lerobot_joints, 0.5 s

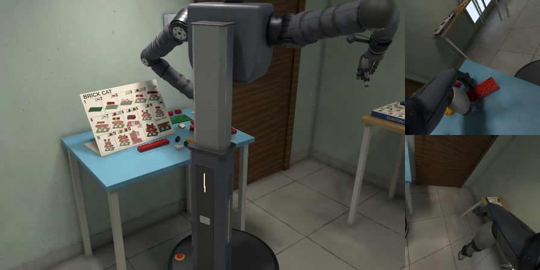R joints 66 128 -79 131 111 -40 -26, 290 -451 373, 0 0 -100, 94 34 0, 96, tips 15 -12 123, 21 106 124, 4 106 125, -13 107 122, -28 104 102. L joints 31 58 -99 113 -8 -27 55, 277 160 22, 0 0 -100, -61 79 0, 33, tips 15 -22 124, 24 -70 125, 6 -70 125, -10 -40 66, -21 -39 59. Torso joints 830. Base. Camera -1205 -596 722, 80 46 -39, 50 -87 -1
{"right_j1.pos": 66.4, "right_j2.pos": 128.4, "right_j3.pos": -79.4, "right_j4.pos": 130.8, "right_j5.pos": 111.4, "right_j6.pos": -39.8, "right_j7.pos": -25.9, "right_grip.pos": 100, "right_thumb_x.pos": 15.0, "right_thumb_y.pos": -12.0, "right_thumb_z.pos": 123.1, "right_index_x.pos": 21.1, "right_index_y.pos": 105.7, "right_index_z.pos": 124.2, "right_middle_x.pos": 4.0, "right_middle_y.pos": 106.3, "right_middle_z.pos": 125.3, "right_ring_x.pos": -12.5, "right_ring_y.pos": 106.7, "right_ring_z.pos": 121.6, "right_little_x.pos": -28.1, "right_little_y.pos": 104.4, "right_little_z.pos": 102.2, "left_j1.pos": 31.0, "left_j2.pos": 57.6, "left_j3.pos": -99.1, "left_j4.pos": 113.1, "left_j5.pos": -8.1, "left_j6.pos": -27.3, "left_j7.pos": 54.6, "left_grip.pos": 34, "left_thumb_x.pos": 15.2, "left_thumb_y.pos": -22.0, "left_thumb_z.pos": 124.0, "left_index_x.pos": 23.8, "left_index_y.pos": -69.6, "left_index_z.pos": 125.2, "left_middle_x.pos": 5.9, "left_middle_y.pos": -69.7, "left_middle_z.pos": 125.0, "left_ring_x.pos": -9.9, "left_ring_y.pos": -40.1, "left_ring_z.pos": 66.4, "left_little_x.pos": -20.7, "left_little_y.pos": -38.9, "left_little_z.pos": 59.4, "t1.pos": 830.2, "forward.pos": 0.0, "left.pos": 0.0, "turn_left.pos": 0.0}

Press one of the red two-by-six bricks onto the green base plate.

{"right_j1.pos": 66.4, "right_j2.pos": 128.4, "right_j3.pos": -79.5, "right_j4.pos": 130.8, "right_j5.pos": 111.5, "right_j6.pos": -39.8, "right_j7.pos": -25.9, "right_grip.pos": 100, "right_thumb_x.pos": 14.9, "right_thumb_y.pos": -12.0, "right_thumb_z.pos": 123.1, "right_index_x.pos": 21.1, "right_index_y.pos": 105.6, "right_index_z.pos": 124.3, "right_middle_x.pos": 3.9, "right_middle_y.pos": 106.3, "right_middle_z.pos": 125.3, "right_ring_x.pos": -12.6, "right_ring_y.pos": 106.7, "right_ring_z.pos": 121.6, "right_little_x.pos": -28.2, "right_little_y.pos": 104.3, "right_little_z.pos": 102.2, "left_j1.pos": 32.6, "left_j2.pos": 59.9, "left_j3.pos": -99.4, "left_j4.pos": 117.2, "left_j5.pos": -5.5, "left_j6.pos": -29.2, "left_j7.pos": 53.7, "left_grip.pos": 15, "left_thumb_x.pos": 15.8, "left_thumb_y.pos": -31.6, "left_thumb_z.pos": 122.3, "left_index_x.pos": 23.4, "left_index_y.pos": -63.3, "left_index_z.pos": 123.9, "left_middle_x.pos": 6.0, "left_middle_y.pos": -64.5, "left_middle_z.pos": 123.8, "left_ring_x.pos": -9.9, "left_ring_y.pos": -40.1, "left_ring_z.pos": 64.4, "left_little_x.pos": -20.6, "left_little_y.pos": -38.9, "left_little_z.pos": 58.4, "t1.pos": 830.3, "forward.pos": 0.0, "left.pos": 0.0, "turn_left.pos": 0.0}
